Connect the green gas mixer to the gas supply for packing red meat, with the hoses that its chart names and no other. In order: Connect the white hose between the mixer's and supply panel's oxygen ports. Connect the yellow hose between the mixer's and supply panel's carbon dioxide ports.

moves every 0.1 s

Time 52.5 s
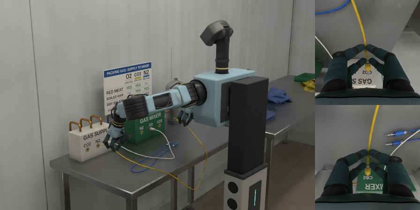C515 R537679816475595520437500422002t518493629i519511629m481512631r481489631e625624824 L442679713475595520438500422001t518504631i519486630m481490629r481511629e478605632

hold
hold
hold
hold
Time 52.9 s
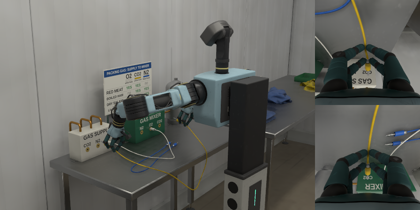C515 R537679816475595520437500422002t518493629i519511629m481512631r481489631e625624824 L442679713475595520438500422001t518504631i519486630m481490629r481511629e478605632

R498502502499500499500 L498501502499500499500
R495504505498500497500 L494504505498501497500
R488509511496499495500 L488509510495501495500
R482513516494499492500 L481514516493502493500
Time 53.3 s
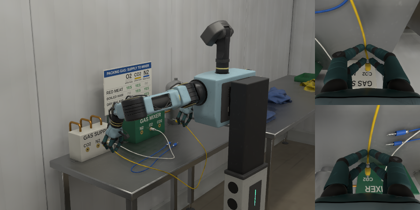C515 R536680818478596518437501422002t518493629i519511629m481512631r481489631e622625824 L440680715477596519437500422001t518504631i519486630m481490629r481511629e476607634

R476518522491499490500 L475518521491502490500
R472521525490499488500t500510496i500485493m500480491r500519491 L471521524490503488500
R472521525490499488500t500513494i500481491m500477488r500522488 L472521524490503488500
R475518521491499489500t500515492i500478488m500473485r500526485 L475519522490503489500
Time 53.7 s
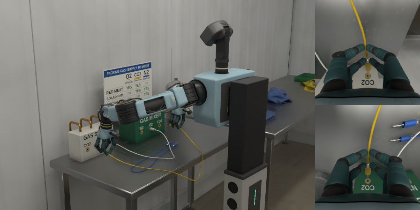C515 R526688826492599507438500421002t518493630i519511629m481512631r481490630e609628824 L430688722492599507435500424001t518504631i519486630m481490629r481511629e468614649

R481514516493499492500t500518490i500474485m500469482r500529482 L482514518492502492500
R488509510496499495500t500520489i500471482m500466479r500532480 L488509513494501495500
R494505506498500497500t500522487i500468479m500464475r500534476 L494505507
Rt500520488i500471482m500467478r500532479
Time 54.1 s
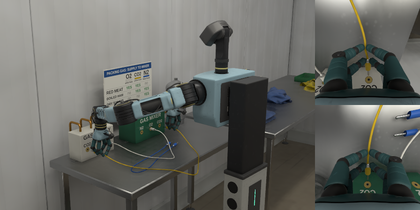C515 R522691829498600501439500421001t518494629i519511629m481512631r481490630e599628822 L426691726498600501434500425001t518504631i519486630m481490629r481511629e465619660

R500500500500500500500t500514493i500479489m500474486r500524487
Rt500509496i500487494m500482492r500516492
hold
hold
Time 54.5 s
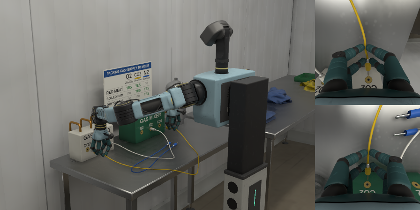C515 R521691829499600501439500421002t518493630i519511630m481512631r481490630e598629822 L426691726498600501434499425001t518504631i519486630m481490629r481511629e465619661

Rm500481491r500517492
R502500500
R502500501
hold
R502499501
hold
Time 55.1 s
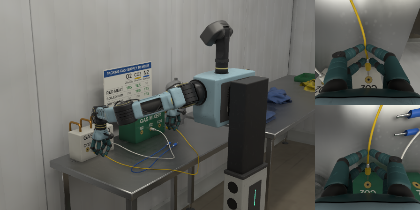C515 R522691830499600501439500421002t518493630i519511630m481512631r481490630e599629822 L426691726498600501434499425001t518504631i519486630m481490629r481511629e465619661

hold
hold
R499499502 L499499501500501499500
R497499503 L497499503
R494499505 L494499505
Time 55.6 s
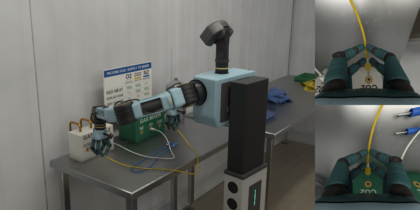C515 R521691831499600501439500421002t518493630i519511630m481512631r481490630e598628822 L425691727499600501433500426001t518504631i519486630m481490629r481511629e465619662

R492498507 L492499507
R491498508 L491498508
R491498508 L491498508
R491499508 L492498507
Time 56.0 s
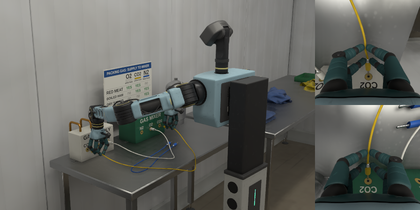C515 R518691833499600501439500421002t518493630i519511630m481512631r481490630e595628821 L422691730499600501433500426001t518504631i519486630m481490629r481511629e464620666

R492499507 L493499507
R493499506 L494499505
R494499505 L496499504
hold
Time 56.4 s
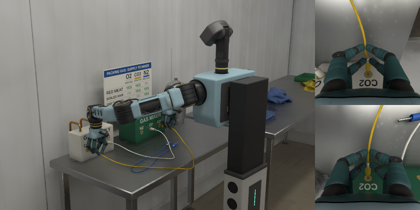C515 R515691835499600501439500421002t518493630i519511630m481512631r481490630e591628820 L420691731499600501433500426001t518504631i519486630m481490629r481511629e464620669

hold
hold
hold
R499500502 L500500501
R497500503 L498500503
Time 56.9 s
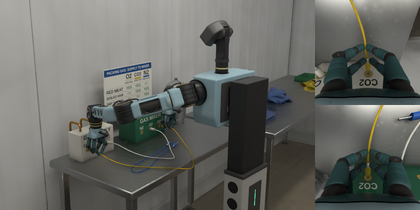C515 R515691835499600501439500421002t518493630i519511630m481512631r481490630e590628820 L419691731499600501433500426001t518504631i519486630m481490629r481511629e464620670

R495500506t500511495i500484493m500479490r500519491 L495500505
R492500508t500513493i500480490m500476487r500522488 L493500507
R490501510t500516491i500477487m500472484r500526485 L490500509
R488501510t500518490i500474484m500469481r500529482 L488501511
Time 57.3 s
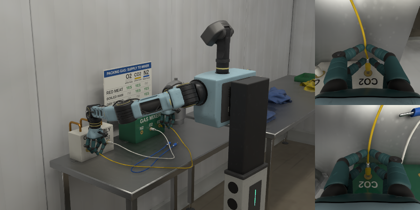C515 R513691837499600501439500421002t518493630i519511630m481512631r481490630e587627818 L418691733499600501433500426001t518504631i519486630m481490629r481511629e464621673

R488501511t500520488i500471482m500466478r500532479 L488501511
R487501512t500522487i500468479m500463475r500534476 L488501511
R487502511 L488502512
R489502510 L488502511
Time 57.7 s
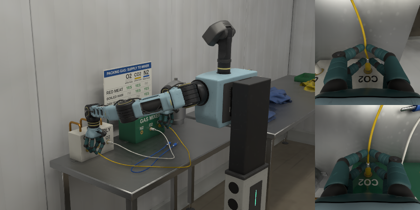C515 R511691838499600501439500421001t518494629i519511629m481512631r481491630e583627816 L416691734499600501433500426001t518504631i519486630m481490629r481511629e464622678

hold
hold
hold
hold
R494501506 L496502504
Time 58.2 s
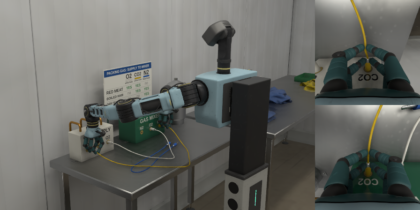C515 R511691839499600501439500421001t518494629i519511629m481512631r481491630e582627816 L415691735499600501433500426001t518504631i519486630m481490629r481511629e464622680

R496501505 L498501503
R499500502 L500500501
R502499500 L502500499
R502499499 L503499499
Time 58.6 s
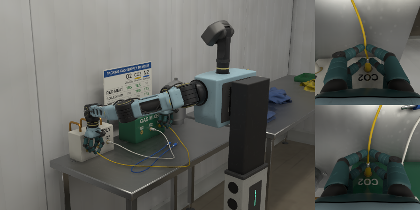C515 R511691839499600501439500421001t518494629i519511629m481512631r481491630e584627817 L415691735499600501433500426001t518504631i519486630m481490629r481511629e464621678

R503499499
hold
hold
L502499499
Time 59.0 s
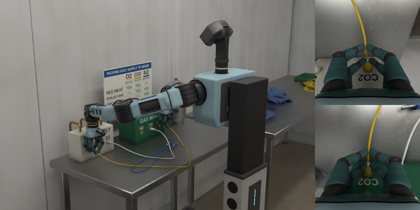C515 R511691838499600501439500421001t518494629i519511629m481512631r481491630e586627818 L415691735499600501433500426001t518504631i519486630m481490629r481511629e464621676

Rt500517490i500475485m500470481r500527483
Rt500511495i500483492m500478489r500519490
Rt500509496i500486494m500481491r500516492
Rt500512494i500482491m500477488r500520489
Rt500513493i500481490m500476487r500521488 Lt501476484r500469480
Rt500507496i500487493m500482491r500515492 Lt501485490i500528484m500523487r500477487
Rt500496500i500498499m500496497r500501498 Lt501501497i500510495m500506497r500493497
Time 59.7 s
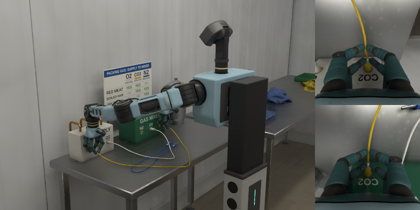C515 R511691838498600501439500421002t518493630i519511629m481513631r481490630e586627818 L415691735499600501433500426001t518505630i519487630m481490629r481512629e464621675

Rt500489502i500507502m500505500r500492501 Lt501514500i500496500m500492501r500506501
Rt500488502i500509502m500506500r500490501 Lt501515501i500493501m500491502r500508502
Rt500491501m500506500r500490501 Lt500514502i500491502m500491502r500508502
Rt500496500m500503500r500495501 Lt500505501i500495501m500495501r500505501
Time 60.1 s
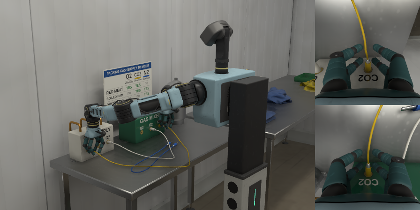C515 R511691838499600501439500421022t518481631i519518631m481519631r481480631e586627818 L416691735499600501433500426023t519520631i519481631m481481631r481519631e464621675

Rt500499500i500501500r500499500 Lt500500501i500499500m500499500r500501500
Lt500498500
Rr500501500 Lt500499500
L502499499
R502497499 L502497499
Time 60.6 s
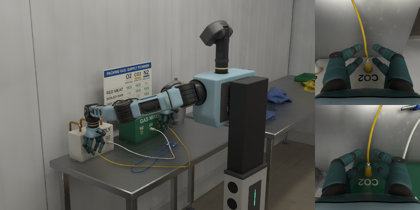C515 R511691838499600501439500421023t518480631i519519631m481519631r481481631e586627818 L415691735499600501433500426022t519519631i519481631m481481631r481519631e464621675

R502494499 L502495499
R503488499 L503488498
R504482498501500501500t500494500i500506500m500506500r500494500 L505482497501500501500t500506499i500494500m500494500r500506500e498490491
R508474494502500503500t500482500i500518500m500518500r500482500e514490510 L508473494503500503500t500518499i500482500m500482500r500518500
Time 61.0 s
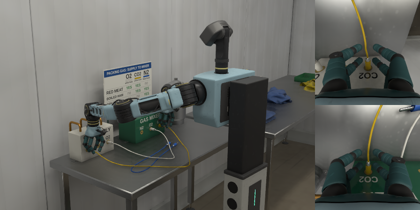C515 R511689838498600501439500421023t518480631i519519631m481520631r481481631e587626819 L416689734499600501433500426022t519519631i519481631m481481631r481520631e464620674

R512466490504500505500t500472500i500529500m500529500r500471500 L513466491505499505500t500528500i500471500m500471500r500529500
R518460486506501508500t500466500i500536500m500535500r500464500 L518460486507498507500t500535500i500464500m500464500r500535500
R523458482508501510500t500472499i500532499m500532499r500468499 L522457482509498510500t500529500i500468500m500468500r500531500
R526457480509501512500t500482499 L525456480510497511500t500518499
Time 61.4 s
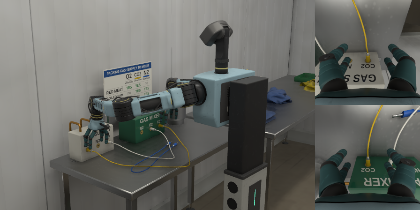C515 R515678835492599507439500421089t518446632i519551633m481551632r481449632e598623824 L419679732493600506434500425089t519554632i519449632m481449632r481551632e464615661

R527458479509501512500m500510499 L526457479510497512500r500510499
R524463481508501511500 L525462482509498510500m500497499
R520470484507501509500r500499500 L520469485508498508500
R514479489505501506500 L514478490506499505500
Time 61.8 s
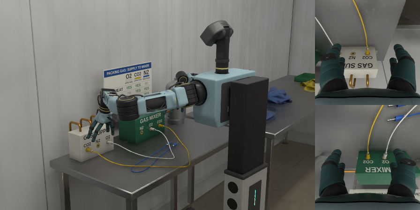C515 R523664829478596518438500422112t518434631i519566631m481566631r481434631e611620826 L427664725478596517436500423111t519566631i519434631m481434631r481566631e469609645

R509487494503500504500 L509486493504499503500
hold
hold
R502499499
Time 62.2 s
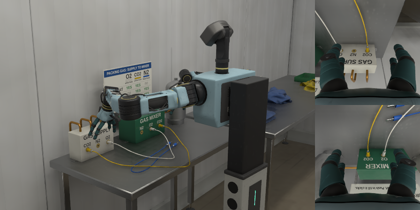C515 R525661827475595520437500422112t518434631i519566631m481566631r481434631e614619827 L429661724475595520437500422111t519566631i519434631m481434631r481566631e471607641

hold
hold
L501499500
hold
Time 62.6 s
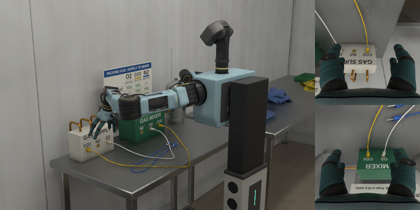C515 R525661827475595520438500422112t518434631i519566631m481566631r481434631e614619827 L429661723476595520437501422111t519566631i519434631m481434631r481566631e471607641

hold
hold
hold
hold
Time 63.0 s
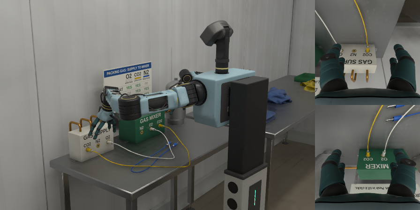C515 R525661827475595520438500422112t518434631i519566631m481566631r481434631e614619827 L429661724476595520437501422111t519566631i519434631m481434631r481566631e471607641

done
